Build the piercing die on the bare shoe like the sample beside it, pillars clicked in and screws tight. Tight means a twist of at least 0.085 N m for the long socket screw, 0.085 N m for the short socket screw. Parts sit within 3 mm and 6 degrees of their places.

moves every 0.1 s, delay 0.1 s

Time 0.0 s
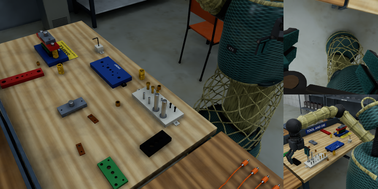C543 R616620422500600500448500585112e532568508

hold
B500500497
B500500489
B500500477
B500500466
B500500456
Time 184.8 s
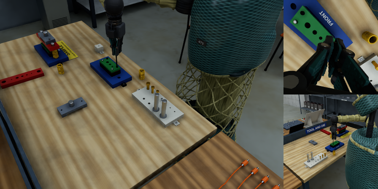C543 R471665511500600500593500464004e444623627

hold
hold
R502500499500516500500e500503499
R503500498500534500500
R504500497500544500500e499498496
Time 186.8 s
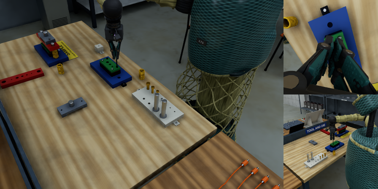C543 R470666506500600499401500512004e443618623

R496500502500553500500e501498503
R497500504500553500500e502497505
R498500504500552500500e502497505
R499500504500553500500e502498505
R499500505500554500500e502497505
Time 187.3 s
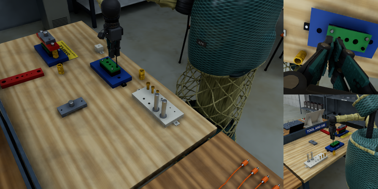C543 R468667507500600500455500589004e443617625

R500500505500553500500e502498505
R501500505500550500500e502497504
R502500504501550500500e502497504
R503500504500551500500e502498503
R503499503500542500500e501498503
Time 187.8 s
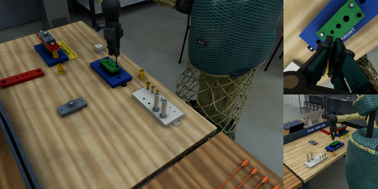C543 R468667510500600500549500587004e445616628

R502497501500520500500
R500495499500494500500
R499495497500471500500
R498498496500456500500e498503496
R498499496501450500500e498505495
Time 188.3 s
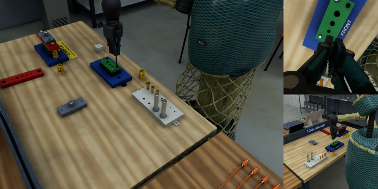C543 R468665510500600500563500577004e445614628

R499500495501450500500e498504494
R501500495500449500500e498503494
R502499494500448500500e498501494
R502500495500448500500e498502494
R502500496500448500500e498504495
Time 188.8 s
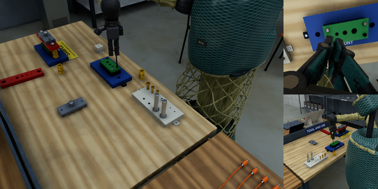C543 R468665508500600500473500596004e444616625

R503499496500448500500e498502495
R505500497500448500500e498503495
R505499497500447500500e499503496
R506500498500447500500e499503497
R506500500500447500500e499504498
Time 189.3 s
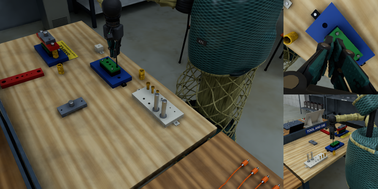C543 R469665506500600500405500531004e443618623

R505499501500447500500e499502499
R506501502501448500500e500503500
R505500502501448500500e501504500
R504499503500447500500e501503502
R503498503500448500500e500503503
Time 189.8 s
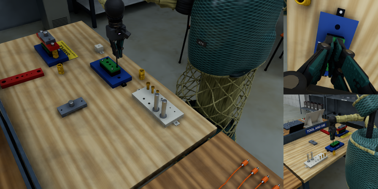C543 R472666507500600500422500437004e442620622

R503500504500449500500
R502501504500450500500e501505504
R500499505500449500500e501505505
R500500505501449500500e501505505
R499500504501450500500e501503503
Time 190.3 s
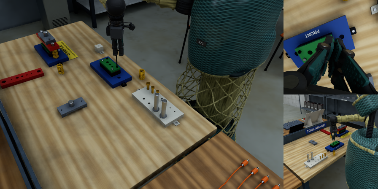C543 R473665509500600500497500400004e443622625

R498499504500450500500e501504504
R497499503500450499500e501503505
R497501503500449499500
R497501502500456500500
R498502501500475501500
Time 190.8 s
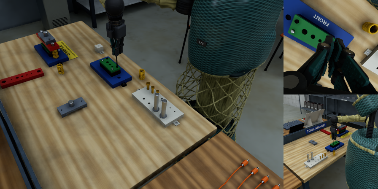C543 R472665511500600500585500447004e444624627

R500505500e500505500
R501503500500499500500
hold
hold
hold
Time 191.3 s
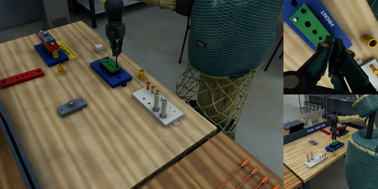C543 R471667512500600500595500467004e444625628

R502500499501516500500
R503500498500534500500
R504500497500544500500e499497497
R504500496500548500500e498501495
R503500496500549500500e499497495
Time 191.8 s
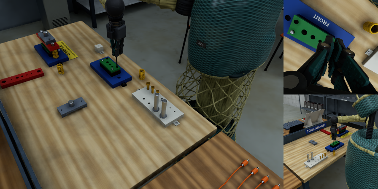C543 R472667511499600500573500431004e444623627

R503500495500550500500e499495495
R502500495500551500500e499496495
R501500495500550500500e498498496
R500500495500551500500e498498497
R499500496500550500500e499497498
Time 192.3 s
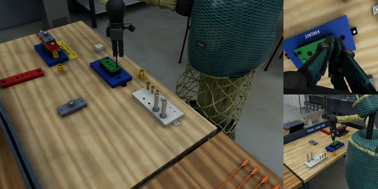C543 R473667508500600501488501401004e443622624

R498500496500550500500e500495497
R497500496500551500500e500495497
R497500497500553500500e500497498
R496500498500553500500
R496500499500553501500e500498501
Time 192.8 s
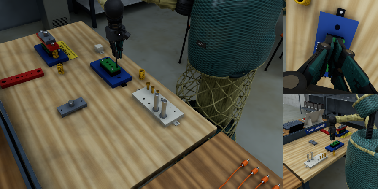C543 R471667506500600500411500454004e443620623

R496500499500553501500e500499500
R496500500501553500500e500497502
R496500501500553500500e501497503
R496500502500553500500e502496503
R497500503500553500500e502496504
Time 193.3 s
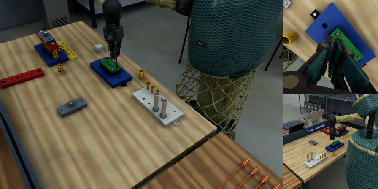C543 R469667506500600500413500549004e443618623

R498500504500553500500
R499500505500553500500e502498506
R499500505500553500500e502499505
R500500505500552499500e502500505
R501500504500551499500e502498505
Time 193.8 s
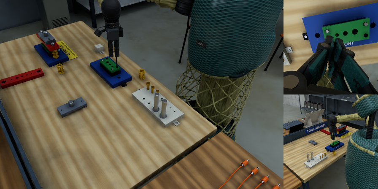C543 R467667509499600500494500600004e444616626

R503500504500550500500e502497503
R504500504501550500500e501498503
R503499503500543500500
R502497501500520499500
R500495499500494499500
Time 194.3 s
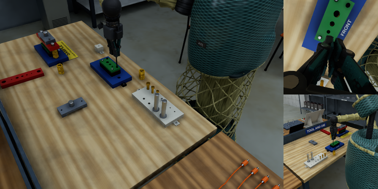C543 R468667511499600500575500566004e445615629

R499495497500471500500
R498497496500456500500e498504497
R498499496500451500500e498505495
R499501495500450500500e498503494
R500500495500449500500e498503494
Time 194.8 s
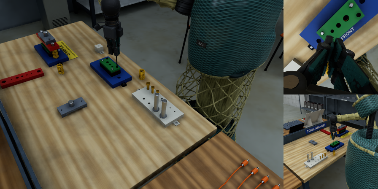C543 R467665510500600500531500595004e445615627

R502499495500448500500e498502494
R502499495500448500500e498502493
R503500495500448501500e498502493
R504501496500447500500e498503495
R505500497500447500500e498504496
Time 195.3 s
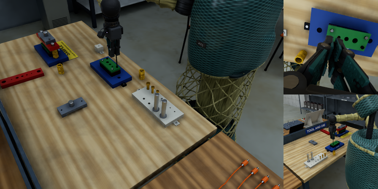C543 R468665507500600500439500579004e443617624

R505499498500447500500e498505497
R505500498500447500500e499503496
R505500499500448500500e499504498
R505499500500447500500e499505499
R505499502500448500500e500503500
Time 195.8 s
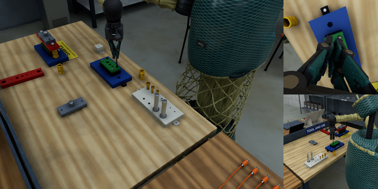C543 R470666506500600500400500492004e443619622

R505500503500448500500e500504502
R505500503500448500500e500504503
R504500503501448500500e500502501
R502500504501449500500e500504503
R501499504500449500500e501504504
